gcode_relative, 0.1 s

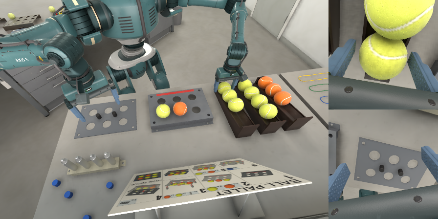R 399 -318 239, 0 0 -100, 0 -100 0, 110. L 470 251 47, 0 0 -100, -46 -89 0, 80. Base. Camera 791 -307 626, -53 31 -79, 57 82 -6

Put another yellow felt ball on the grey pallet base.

T2 G91 G1 X0.0 Y0.0 Z0.0 A0.0 B0.0 C0.0 S55.4
